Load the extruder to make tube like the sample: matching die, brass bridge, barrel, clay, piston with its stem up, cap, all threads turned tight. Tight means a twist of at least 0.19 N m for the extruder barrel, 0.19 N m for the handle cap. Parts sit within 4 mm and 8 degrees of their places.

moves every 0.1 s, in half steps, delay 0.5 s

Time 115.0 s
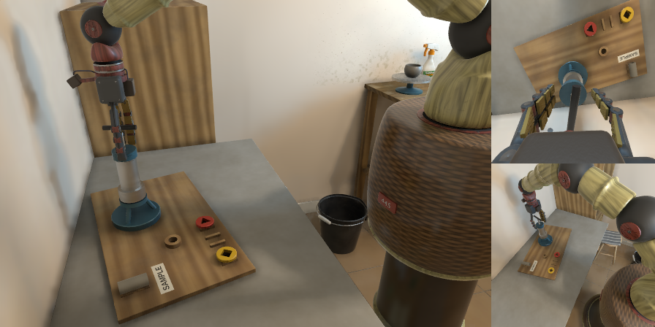C527 R421588454499600499517499401085e520477452

R503496498501408502500
R504496500501390502500
R504496500501384502500
R504496500500382500500
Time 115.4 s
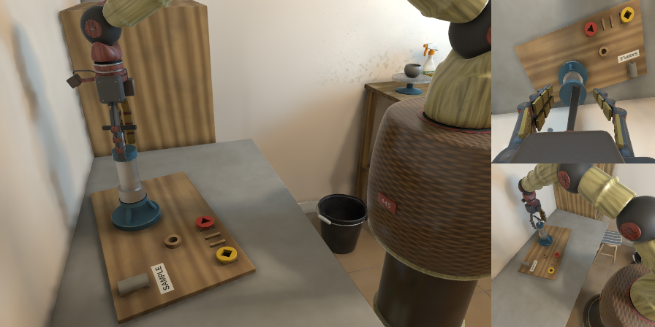C527 R421588454499600499519499402087e520477452

R502496499500382500500
R502496499500384500500
R504496500501384502500
R504494500501382502500
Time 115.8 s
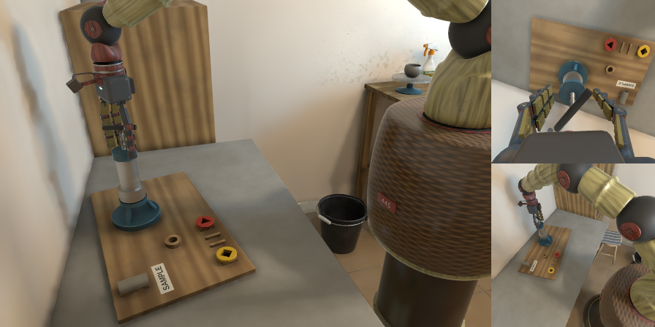C527 R421588454498600499571501430087e520477451

R504494500501382502500
R503494498500384500500
R503496498502384499500
R502496499502384499500
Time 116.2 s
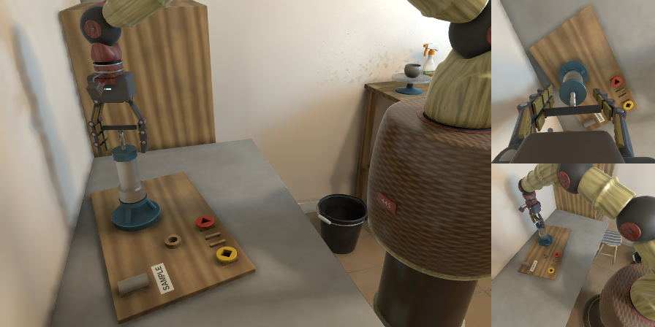C527 R421588454499600499600501505087e520478452

R503496498501382502500
R504496500501382502500
R504496500500384500500
R503496498500384500500
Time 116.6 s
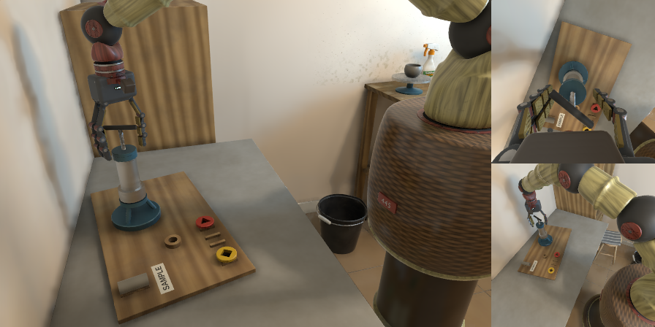C527 R421588454498600499563502578087e520477452

R502496499500384500500
R504496500501382502500
R504496500501382502500
R503496498500384500500
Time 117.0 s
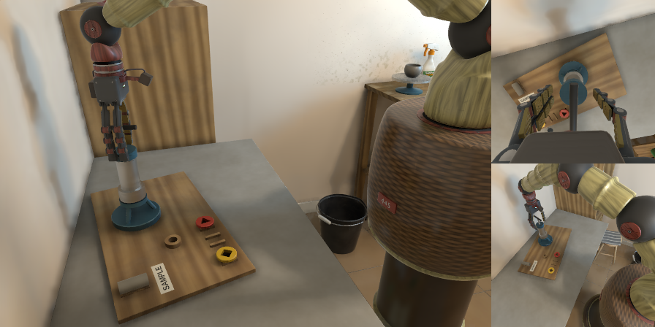C527 R421588454498600500484500599087e520477451

R503494498500384500500
R503496498501384502500
R504496500501384502500
R504496500500382500500
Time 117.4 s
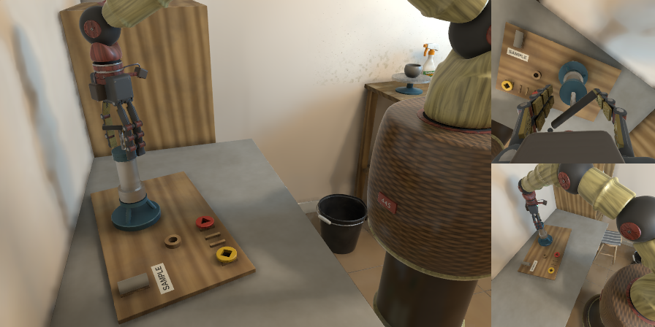C527 R421588454499600499416499555087e520478451

R503496498500382500500
R503496498500396500500
R503496498501418502500
R504496500501448502500
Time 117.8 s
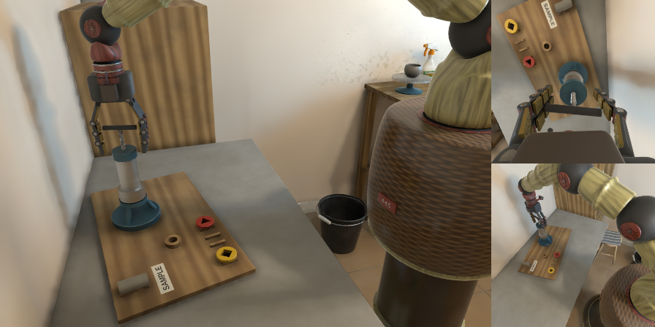C527 R421588454498600499406498465087e520478451

R504496500500476500500
hold
hold
R503496498500502500461
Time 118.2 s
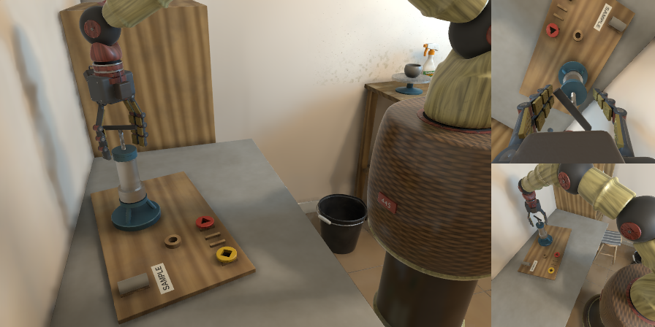C527 R421588454499600499451499413087e520478451

hold
hold
hold
hold
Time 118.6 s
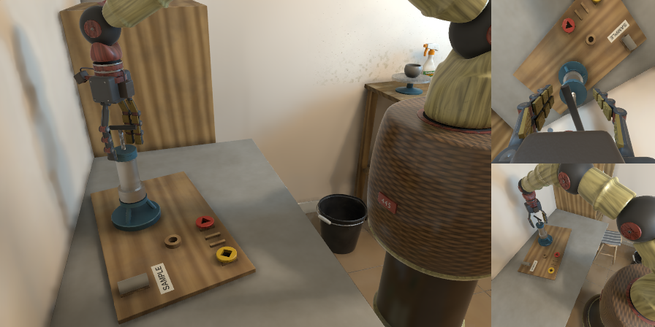C527 R421588455499600499473499404087e520478451

hold
hold
hold
hold
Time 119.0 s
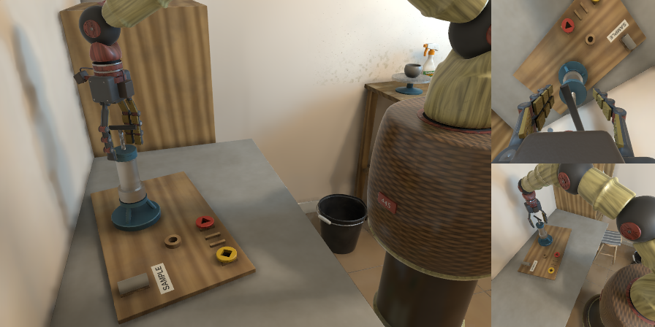C527 R421588454499600499473499404084e520478451

hold
R504496500500512500500
R504496500500534500500
R504496500500564500500
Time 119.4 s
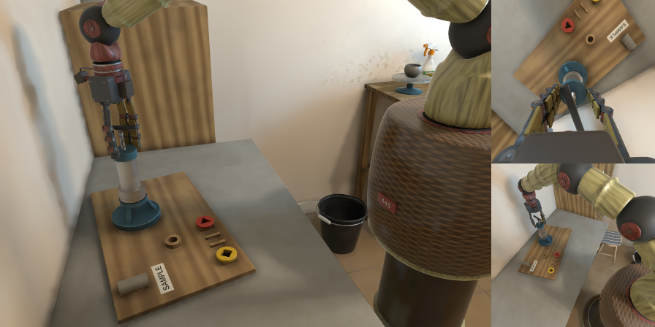C527 R421588454499600499473499404059e520478451

R504496500500592500500
R504496500500610500500
R504496500500616500500
R504496500500618500500
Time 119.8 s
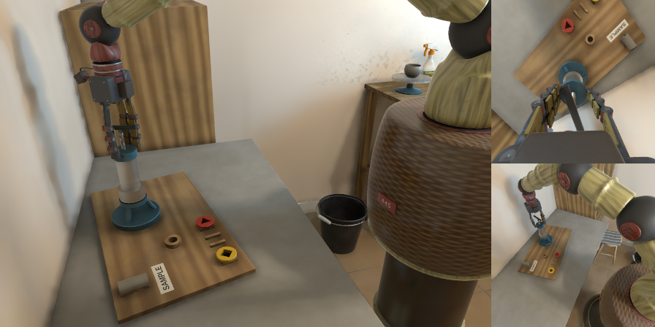C527 R421588454499600499470499405058e520478451

R504496500500618500500
R504496500500616500500
R504496500500616500500
R506496498500618500500
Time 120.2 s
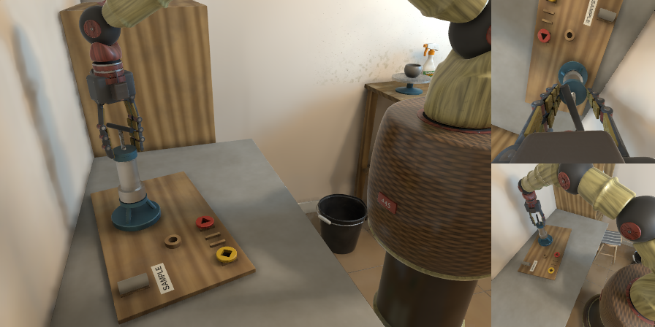C527 R421588454499600499422498438058e520478451

R506496498500618500500
R506496498500618500500
R506496498498616501500
R506496498498616501500
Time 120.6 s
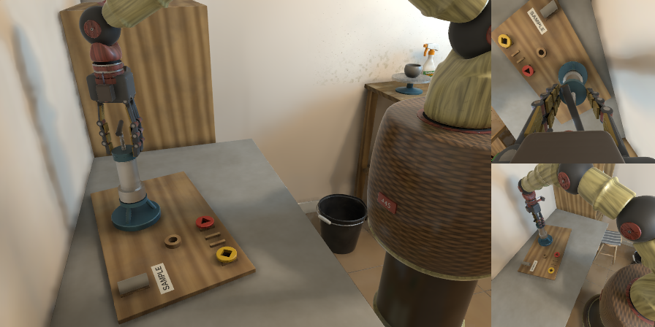C527 R421588454498600499401499516058e520478451

R506496498498618501500
R504496500497618499500
R506496498497618499500
R506496498497618499500
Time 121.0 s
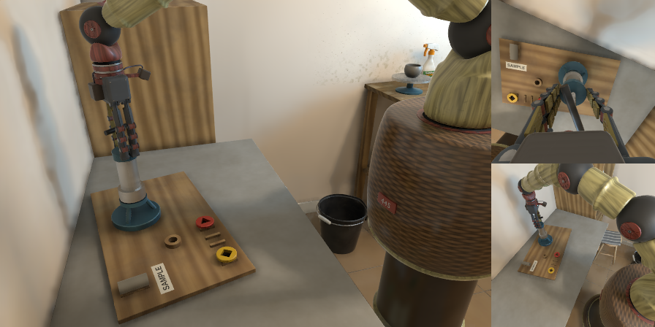C527 R421588454498600500446499584058e520478451

R506496498497618499500
R506496498498616501500
R505496497498616501500
R505496497498618501500
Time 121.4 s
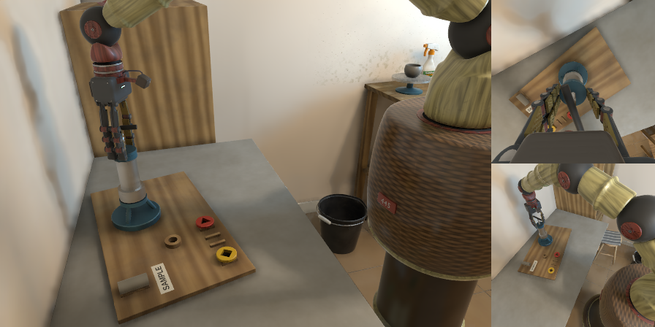C527 R421588454498600500535501594058e520478451

R505496497498618501500
R503496498498618501500
R503496498500616500500
R503496498500616500500
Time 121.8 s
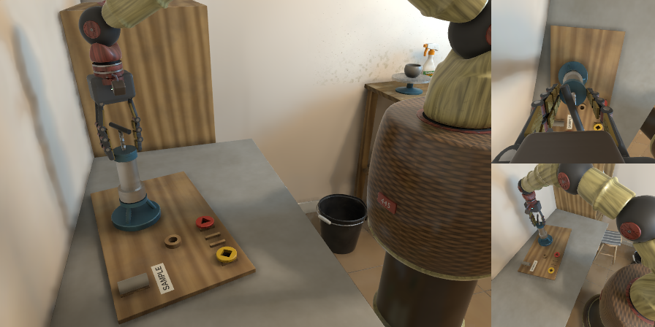C527 R421588454499600500593501537058e520478451

R503496498500618500500
R503496498500606500500
R504496500500582500500
R504496500500552500500
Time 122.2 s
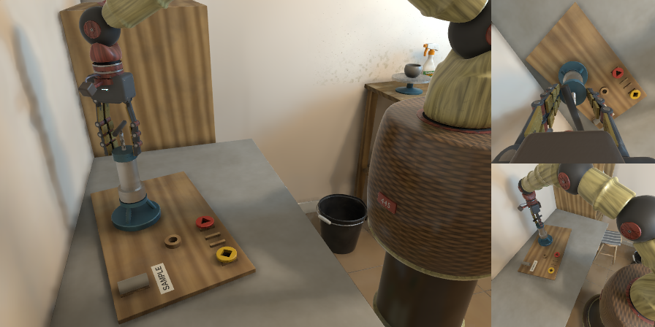C527 R421588455499600499594501465058e520478452

R504496500500524500500
hold
hold
R503496498500500500529
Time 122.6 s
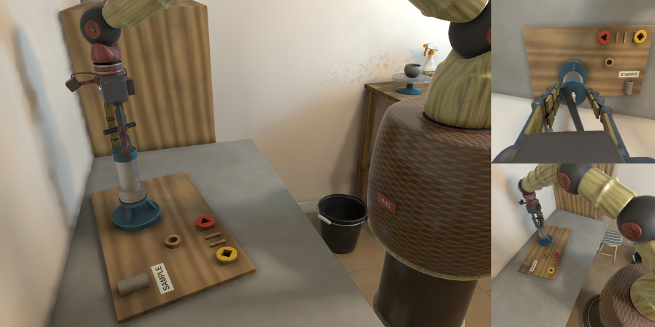C527 R421588454499600499540500408058e520478451

hold
hold
hold
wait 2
R504496500
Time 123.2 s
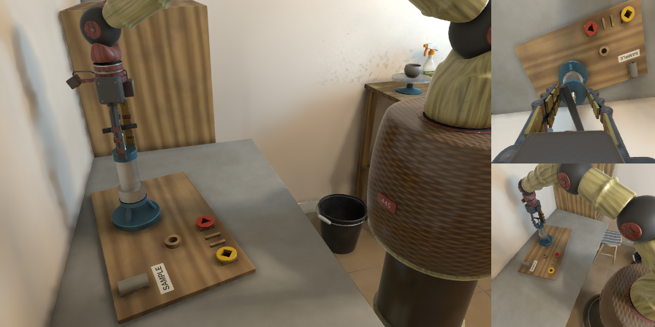C527 R421588454499600499517500401058e520478451

hold
R504496500500496500500
R503496498500480500500
R503496498501456502500
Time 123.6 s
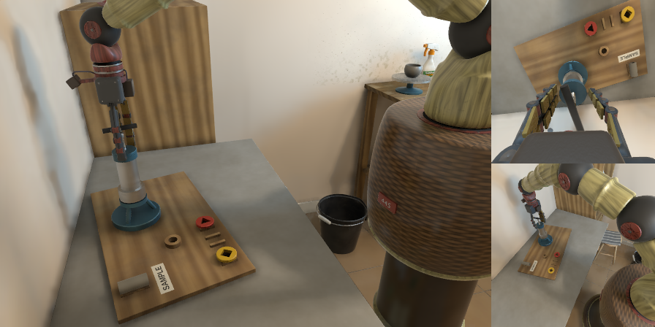C527 R421588454499600499517500401073e520478451

R503496498501426502500
R504496500500404500500
R504494500500394500500
R504496500500392500500
